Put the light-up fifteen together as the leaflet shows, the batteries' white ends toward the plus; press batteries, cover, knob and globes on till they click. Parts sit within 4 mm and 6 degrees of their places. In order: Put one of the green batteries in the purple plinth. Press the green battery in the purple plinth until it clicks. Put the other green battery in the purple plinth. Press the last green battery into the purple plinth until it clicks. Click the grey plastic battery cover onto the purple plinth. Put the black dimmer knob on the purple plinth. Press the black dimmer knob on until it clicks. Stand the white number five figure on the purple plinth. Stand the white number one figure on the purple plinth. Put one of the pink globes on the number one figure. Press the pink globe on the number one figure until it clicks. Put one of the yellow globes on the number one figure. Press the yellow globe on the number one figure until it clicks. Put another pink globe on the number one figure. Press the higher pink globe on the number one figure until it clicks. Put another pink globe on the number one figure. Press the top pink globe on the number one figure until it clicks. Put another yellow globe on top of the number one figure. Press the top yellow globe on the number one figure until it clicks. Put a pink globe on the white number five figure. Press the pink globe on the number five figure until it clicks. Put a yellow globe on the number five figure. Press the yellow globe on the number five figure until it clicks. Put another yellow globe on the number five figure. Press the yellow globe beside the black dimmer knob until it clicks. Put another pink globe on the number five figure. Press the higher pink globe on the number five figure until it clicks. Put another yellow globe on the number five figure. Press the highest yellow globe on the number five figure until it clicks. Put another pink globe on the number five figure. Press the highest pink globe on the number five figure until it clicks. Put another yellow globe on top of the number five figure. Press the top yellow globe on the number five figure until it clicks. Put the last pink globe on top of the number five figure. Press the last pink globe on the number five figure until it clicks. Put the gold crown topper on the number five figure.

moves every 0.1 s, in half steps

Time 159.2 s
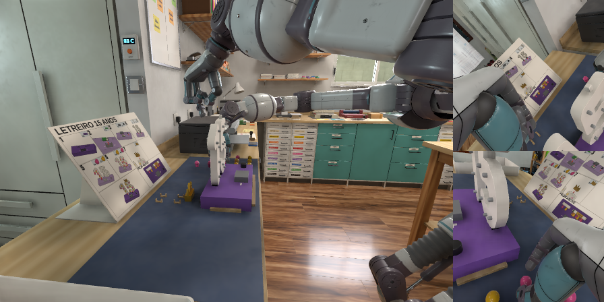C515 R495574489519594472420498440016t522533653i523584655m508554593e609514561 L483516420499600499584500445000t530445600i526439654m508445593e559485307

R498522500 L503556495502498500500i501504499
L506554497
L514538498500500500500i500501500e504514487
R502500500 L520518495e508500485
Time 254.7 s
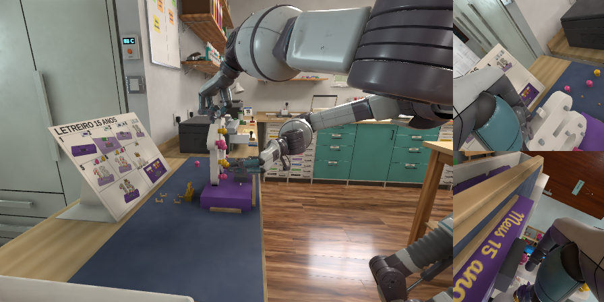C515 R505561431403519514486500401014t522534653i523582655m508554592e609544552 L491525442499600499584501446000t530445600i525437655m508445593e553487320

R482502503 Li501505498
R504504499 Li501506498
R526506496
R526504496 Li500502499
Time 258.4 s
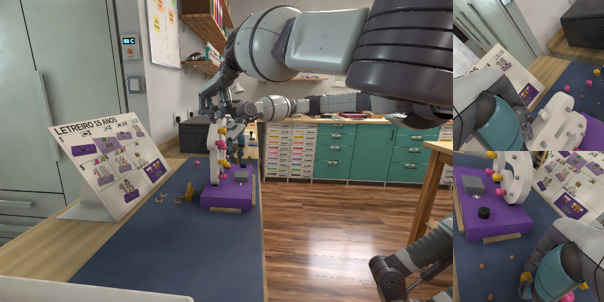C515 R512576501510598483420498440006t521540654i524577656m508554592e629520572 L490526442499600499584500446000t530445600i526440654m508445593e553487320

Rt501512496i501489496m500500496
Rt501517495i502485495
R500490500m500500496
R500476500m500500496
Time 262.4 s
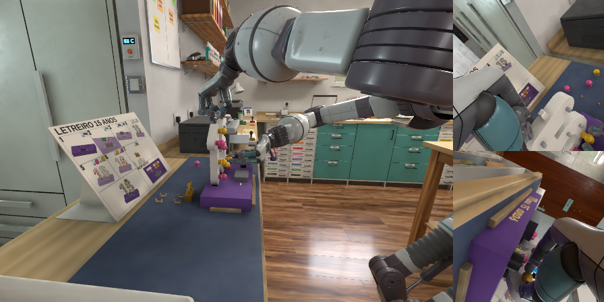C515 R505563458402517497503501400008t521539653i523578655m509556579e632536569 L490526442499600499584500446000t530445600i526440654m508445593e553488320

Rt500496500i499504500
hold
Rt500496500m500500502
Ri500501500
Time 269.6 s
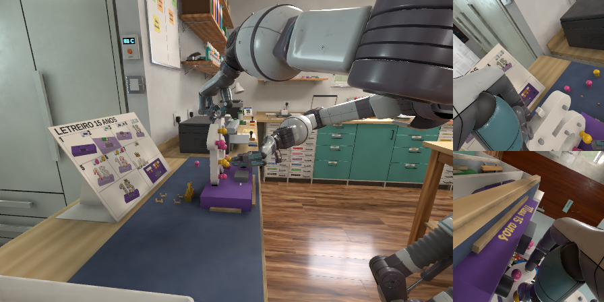C515 R509563451402517497503501400011t522537652i523582655m509554593e630539567 L491525442499600499584501446000t530445600i525435655m508445593e553487320

R466504505t499495502 Li501507498
R466504503t498494503 Li501507498
R470504502t497492503 Li501509497
R484504498t497490503
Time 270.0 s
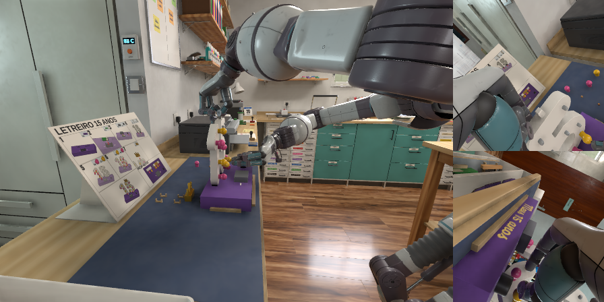C515 R509562451402518498502501400008t523540652i523582655m509554593e630539567 L491525442499600499584501446000t530445600i525435655m508445593e553487320

R498506498t496489503 Li502510497
R512506496t496490502
R520502497 Li501508497
R518500497 Li501507498
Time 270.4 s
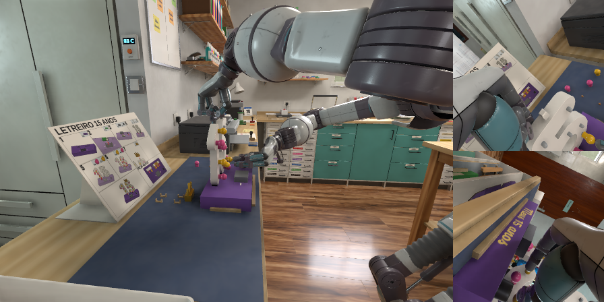C515 R511563450402517498503502400019t519529655i523582655m509554593e632539568 L490526442499600499584500446000t530446600i526442653m508445593e553487320

Rt501503499e503492504 Li500501499
Rt502505499 Li500501500
Rt502505499 Li500501500
Rt502502500i500501500
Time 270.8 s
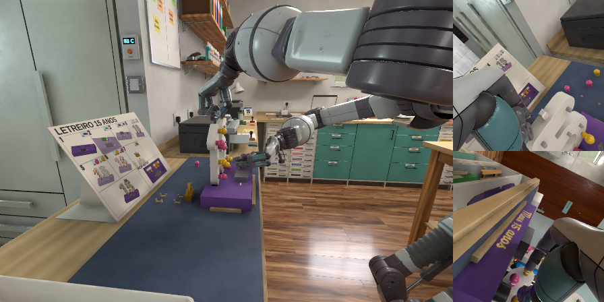C515 R513563450402517497503502400015t521533654i523582655m509554593e632538569 L490526442499600499584500446000t530446600i526441653m508445593e553487320

R500500502504496499500t501499500i500502500
R501500504508490501500
R499500506512484500500
R499502506516482498500
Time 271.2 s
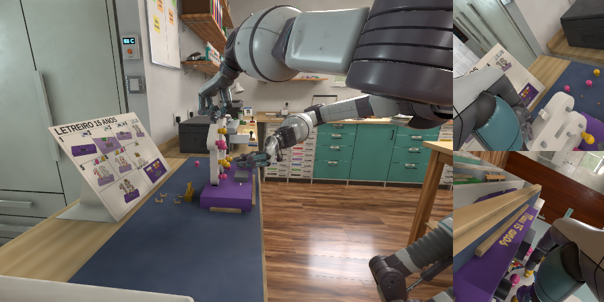C515 R513563451402517491510507401017t521532654i523584655m509554593e631532570 L490526442499600499584500446000t530446600i526441653m508445593e553487320

R499500506518480497500 Li500501500
R499500506516480498500
R499500508516482498500
R499500508516482498500
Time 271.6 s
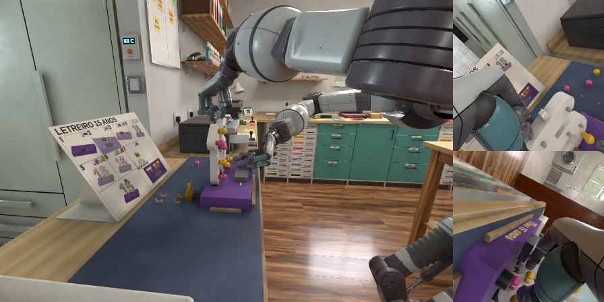C515 R513563451404519481522517404017t521532654i523584655m509554593e627515571 L490526442499600499584500446000t530446600i526441653m508445593e553487320

R497500508518482497500
R499500506518480497500
R497500507518480497500
R497500508518480497500
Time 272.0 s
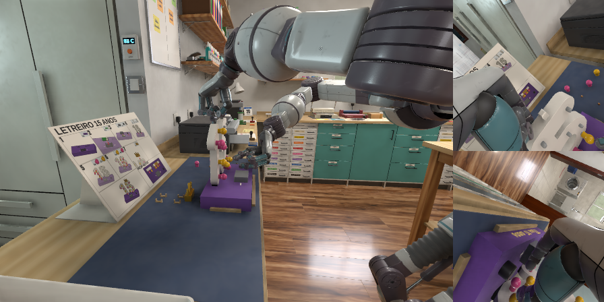C515 R513563452407522470535528411017t521532654i523584655m509554593e622495569 L490526442499600499584500446000t530445600i526441653m508445593e553487320

R497500507520480497500
R497500508520480497500
R497498507520480497500e470410460
R495498507520480497500
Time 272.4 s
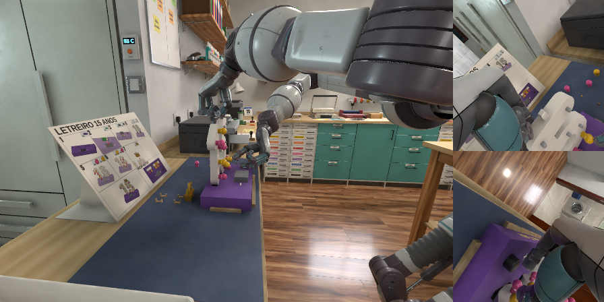C515 R513563454413527459549541423016t522532654i523584655m509554593e617478562 L490526442499600499584500446000t530445600i526441653m508445593e553487320

R495498505520480499500
R495500505520480499500t499499500e477448465
R494500503520478497500e477462469
R493498505520478497500
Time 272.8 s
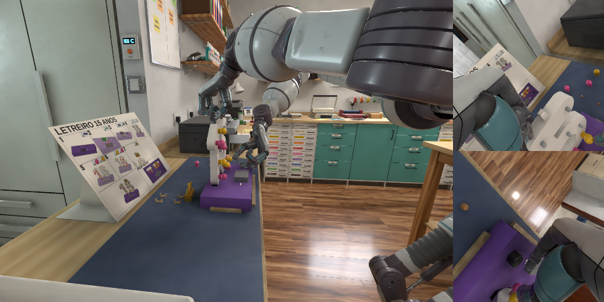C515 R513563455420534450560550438015t522534653i523584655m509554593e613467556 L491526442499600499584500446000t530445600i526440654m508445593e553487320

R492498503520478499500e480468471
R492498503520480499500t498496500e480478475 Li500502499
R492500501518480499500e481482477
R492498501518478499500t498494500e479488477 Li500503499
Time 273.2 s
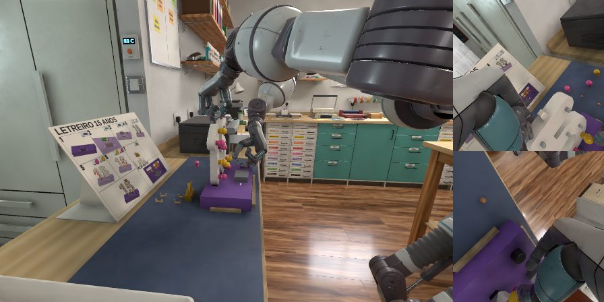C515 R513563456427541445568557453013t522536653i523584655m509554593e610461551 L490525442499600499584500446000t530445600i526440653m508445593e553487320

R492500501520478499500e479496481 Li500501500
R492498501520480499500t498493501e479496481
R492498499518480499500t498492502e479498481 Li500502499
R492498499518478499500t498491502e477502481
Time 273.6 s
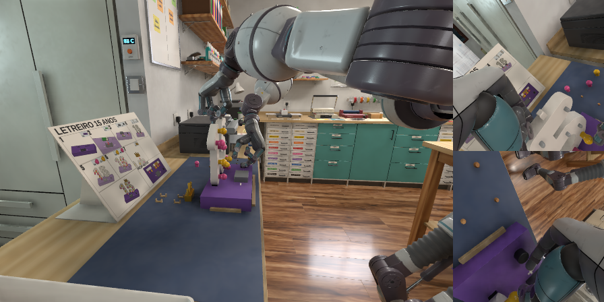C515 R513562457438550440574562474014t521535652i523584655m509554593e607460548 L490525442499600499584500446000t530445600i526439654m508445593e553487320

R492500499520478499500e477506483 Li501503499
R490500499520478499500t499492502e478508485 Li501505498
R492502499516482500500t499492502e480506485 Li501504499
Rt500492502e486504490 Li501505498
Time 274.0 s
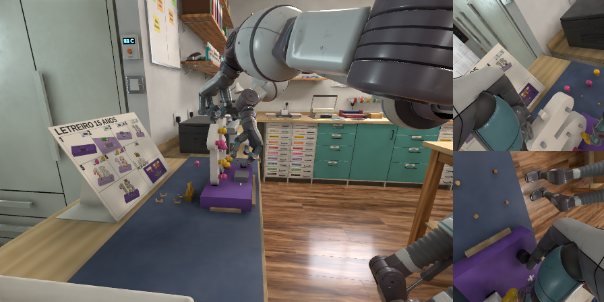C515 R513562458447558438577564494021t520529654i522585655m509554593e604461546 L491525442499600499584501446000t530445600i526441653m508445593e553487320

R494504499504496499500t501500500i500498499 Li501505498
R496504501t501504499 Li500502499
Rt502506499
R496504501504496499500i501497500
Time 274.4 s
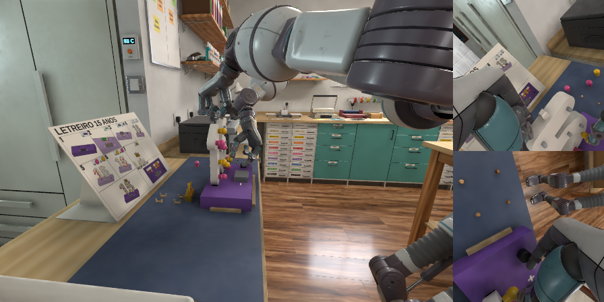C515 R512562457448559438577563496020t520530654i522585655m509554593e603461545 L490526442499600499584500446000t530445600i526442653m508445593e553487320

R494504503510488501500i500497500e489510495 Li500501499
R495504505516482502500i500496500e485516494
R493504507518480501500t501502499e483518492
R491504509518478501500i501496499e480516489 Li500499500
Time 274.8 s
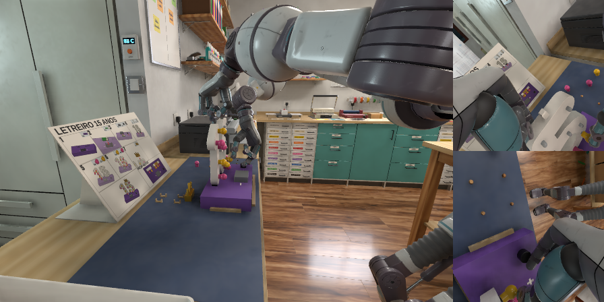C515 R512562457455565438577563510017t521532653i522585655m509554593e600463543 L491525441499600500584501446000t530445600i526441653m508445593e553487320

R491504511520478501500i501496499e480516489 Li501506498
R491506509520478499500t500499501e478518487 Li500501500
R491506511520478501500t500499501e480518489 Li501509497
R492506515520478501500i500502500e482512486 Li501506498
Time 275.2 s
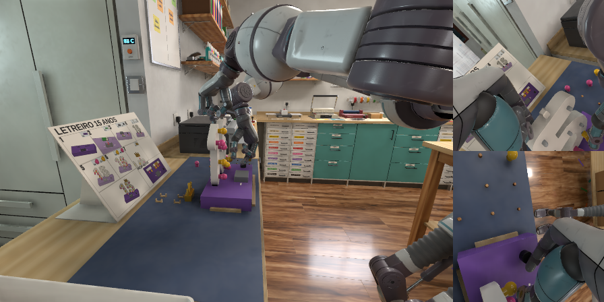C515 R512562457465573441575560530015t522532653i523580654m509554593e596466541 L491525441499600500584501446000t530445600i526442653m508445593e553487320

R493504519520478501500i500503501e483502482 Li501508497
R491504521522478501500i500504501e483492476 Li502510496
R491502525523478503500i499505501e483496478 Li502510495
R490502530523476503500i499507501e486502484
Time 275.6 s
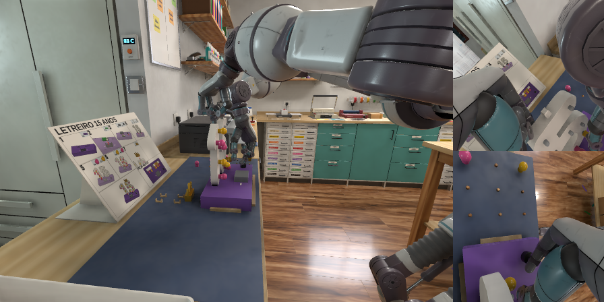C515 R511562457473580447569555548013t522532654i524576653m509554593e592467536 L490525441499600500584501446000t530445600i527444652m508445593e553487320

R497502521522476501500i499511502e483502480
R499502504520478501500i498511502e479490469
R499502496520478501500t503502499i499510501 Li501507497
R499502496520478499500i498510501
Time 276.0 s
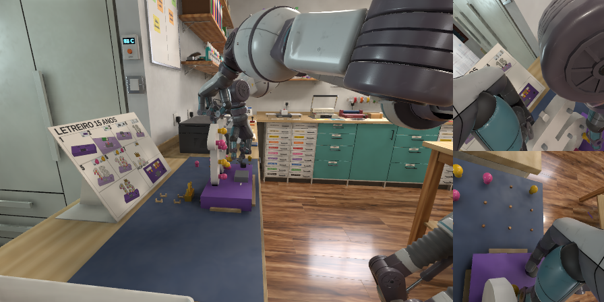C515 R511562461481587454559547566017t519531654i523582654m509554593e589465532 L490526442499600499584500446000t530445600i527446651m508445593e553487321

R498504500520480499500t503503499 Li502509496
R498506502520480499500i499507501 Li502510495
R498504500520478499500t503502500i500502501e483506478
R500500498518480499500i501496500e484514486 Li500512494
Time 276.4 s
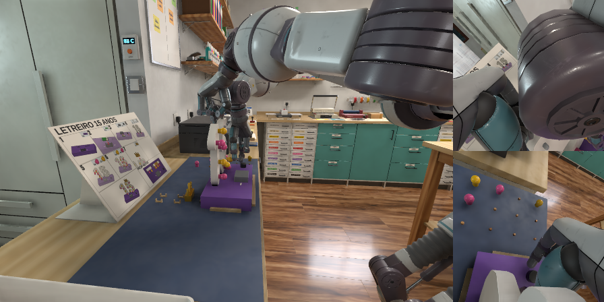C515 R511562462488593465548536580021t520532653i522590656m509554593e586463526 L490526442499600499584500446000t530445600i529446651m508445593e553487320

R500502498512486500500t503503500i501494499
R499502496506494501500t503502500 Li501513494
Li502509495
Rt502500500
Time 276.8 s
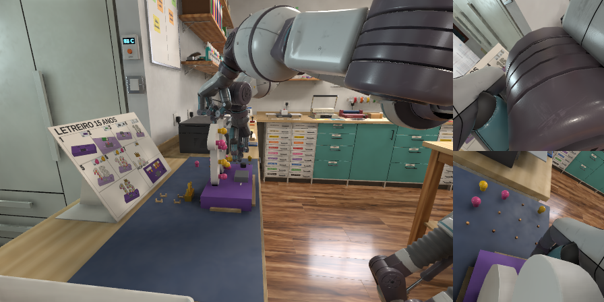C515 R511562462490595470543532585016t522534653i523585655m509554593e584464524 L490526442499600499584500446000t530446600i527447651m508445593e553487320

R500500500
hold
R502498502t502499501
R505494505498502500500t502498501
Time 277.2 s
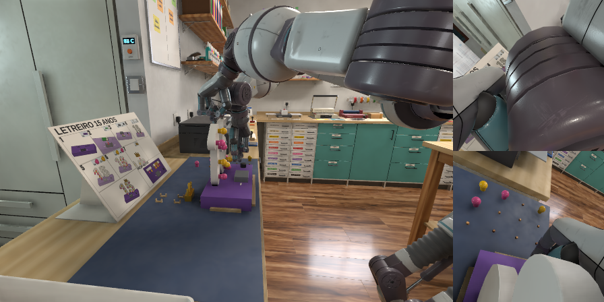C515 R511562462490595470543532585016t522534653i523585655m509554593e584464524 L490526442499600499584500446000t530445600i527447651m508445593e553487320

R510488513496504501500
R515484520494506501500t501499500
R520478527490512499500t499500500
R527476531484520500500 Li502509496
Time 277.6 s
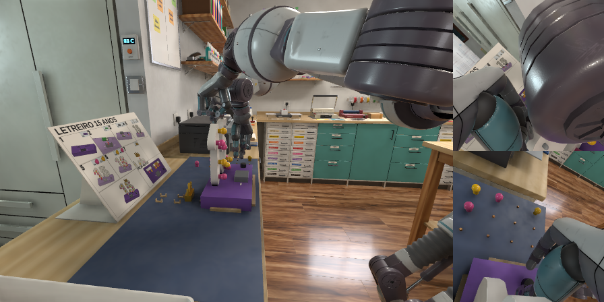C515 R514559466488593466547535581017t523532654i523585655m509554593e589463530 L490526442499600500584500446000t530445600i527447650m508445593e553487320

R533476532474530500500t498500500
R536480529465540499500
R536484529460546500500
R536486525458548500500i500499500
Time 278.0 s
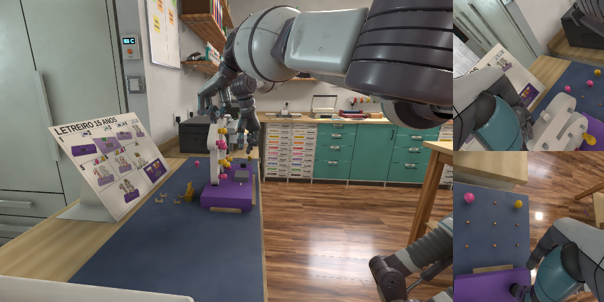C515 R520554471476583451566552555017t521532653i523585655m509554593e602468547 L490526442499600500584501446000t530445600i527447651m508445593e553487320

R538488523458548500500e587540585
R537486521458548500500e592542580
R537486521458548500500e597542575
R539486521456548500500
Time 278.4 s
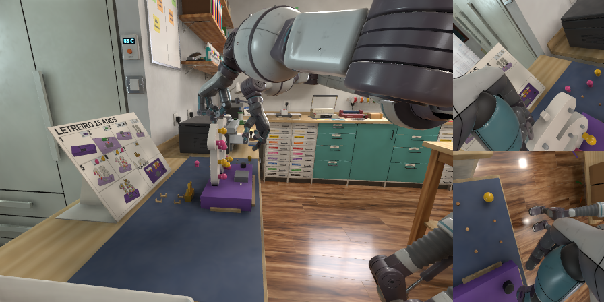C515 R526551476455567440578562511017t521532653i523584655m509554593e621476564 L490526442499600500584501446000t530445600i527447651m508445593e553487320

R535488517460544502500
R528490514468534501500
R519492507478522501500
R508496503488510500500
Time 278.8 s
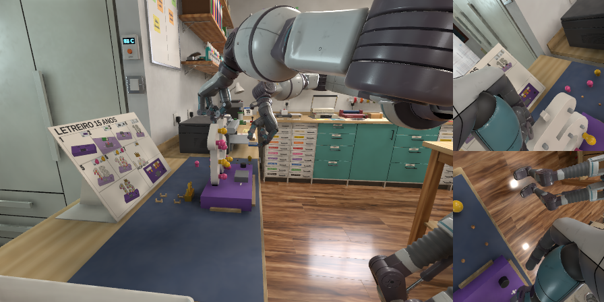C515 R532548479439552440575561476017t521532653i523584655m509554593e637485574 L490526442499600499584501446000t530445600i527447651m508445593e553487320

hold
hold
hold
hold
hold
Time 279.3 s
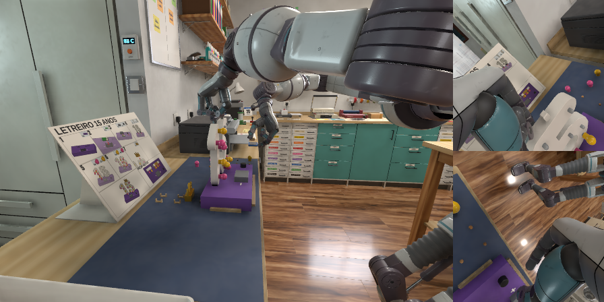C515 R532548479439551440575560474017t521532653i523584655m509554593e638485574 L490526442499600499584500446000t530445600i527447651m508445593e553487320

R504498497
hold
R504498499
hold
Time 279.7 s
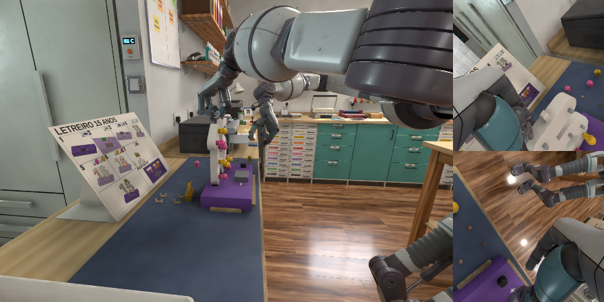C515 R532548479439551440575561475017t521532653i523584655m509554593e638485575 L490526442499600499584500446000t530445600i527447651m508445593e553487320

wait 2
R502500498
R501500492498502502500
R497500482494502503500
R496500474490504503500
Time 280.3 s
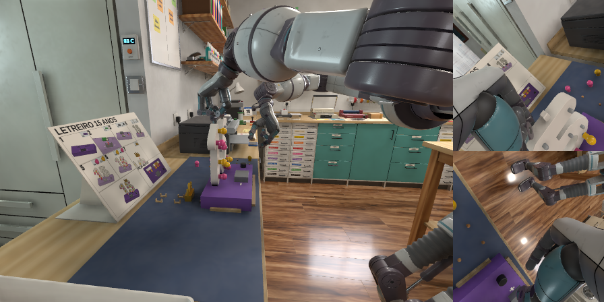C515 R532548477438550440575561473017t521532653i523584655m509554593e638486575 L490526442499600499584500446000t530445600i527447651m508445593e553487320

R495500464486504504500
R496500456482506505500
R495500450478508505500
R494498446477510507500
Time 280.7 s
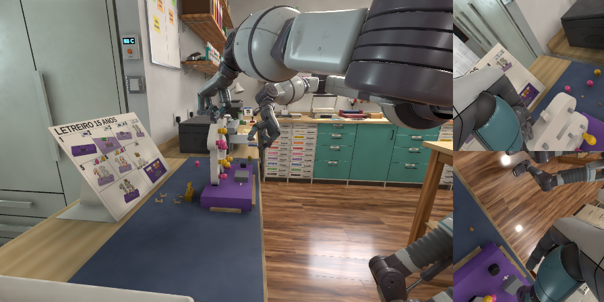C515 R530548468434540437572559462017t521532653i523584655m509554593e636489574 L490526442499600499584500446000t530445600i527447651m508445593e553487320

R494496444475512508500
R494494440471514506500
R494492440469516506500
R494492444469518506500
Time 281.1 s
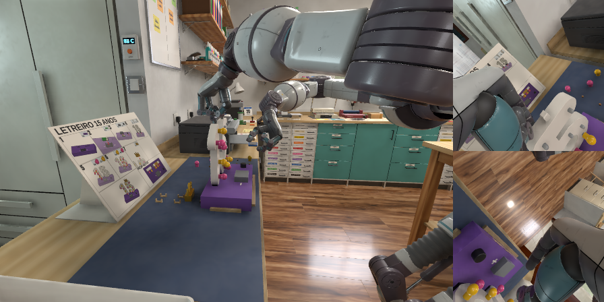C515 R527547456426525438564552444017t521532653i523584655m509554593e634495574 L490526442499600499584500446000t530445600i527447651m508445593e553487320

R493490449466522505500
R494488454466524503500e498556500
R493488463466526503500e500558500
R494490471468528501500
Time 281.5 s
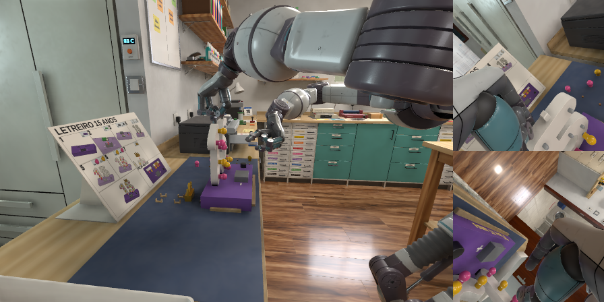C515 R525544447415510448552538423017t521532653i523584655m509554593e633504574 L490526442499600499584500446000t530445600i527447651m508445593e553487320

R495494478467530499500
R494494487469532498500
R497500494471532496500
R498504502473532496500
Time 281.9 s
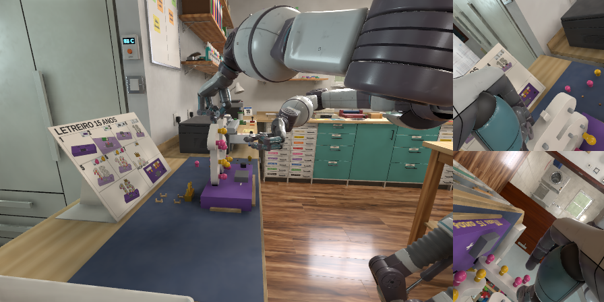C515 R523543444406504465535521409017t521532653i523584655m509554593e633513574 L490526442499600499584500446000t530445600i527447651m508445593e553487320

R499510510477534493500e512556500
R504512514479532493500e512550498
R506516517480532491500e512546498
R507518521482530490500e512542498
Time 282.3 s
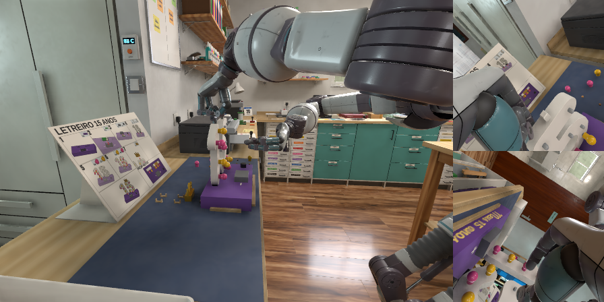C515 R522546448401507490510501401017t521532653i523584655m509554593e635523574 L490526442499600500584500446000t530445600i527447651m508445593e553487320

R509520523486528490500e512538498
R511520523489526491500
R513520520491522491500
R511518519491520493500e510526499
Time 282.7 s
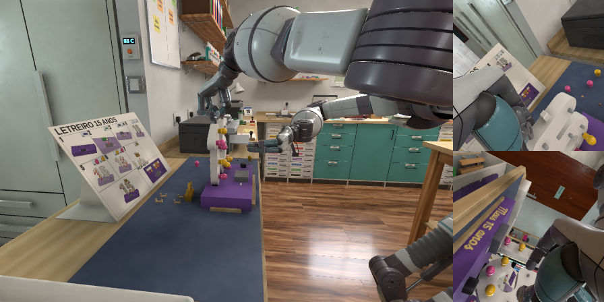C515 R524551454401514507491492401017t521532653i523584655m509554593e637529573 L490526442499600499584500446000t530445600i527447651m508445593e553487320

R510516517493518493500e508526497
R512514512495514495500e506518497
R509510509497510496500e504512499
R505506505e504508499
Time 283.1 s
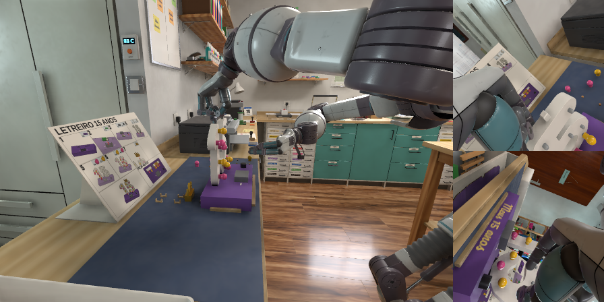C515 R526554457403519517481489403017t521532653i523584655m509554593e639533573 L490526442499600499584500446000t530445600i527447651m508445593e553487320

R502502502500502498500
hold
hold
R493504495
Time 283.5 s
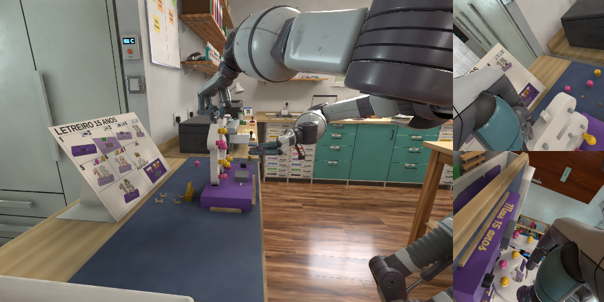C515 R526555458404520518480489403017t521532653i523584655m509554593e639533573 L490526442499600499584500446000t530445600i527447651m508445593e553487320

R482508488
R471514480
R462518475
R460520473500500502500
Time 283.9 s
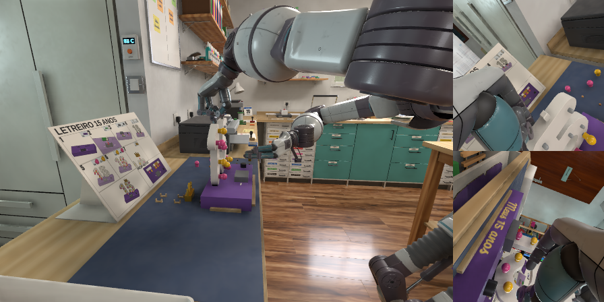C515 R520558454404520518480489403017t521532653i523584655m509554593e633537569 L490526442499600499584500446000t530445600i527447651m508445593e553487320

R462518475
R465516483
R470512490
R479510495
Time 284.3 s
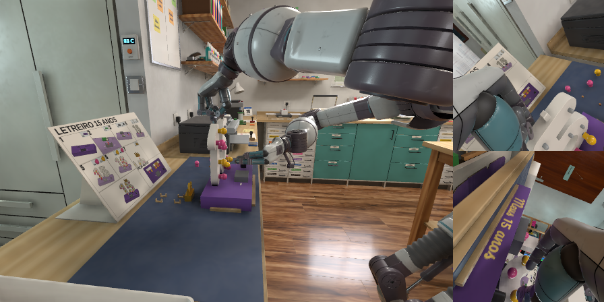C515 R512562450404519518480489403017t521532653i523584655m509554593e626541565 L490526442499600499584500446000t530445600i527447651m508445593e553487320

R488506498
R494502501
hold
hold
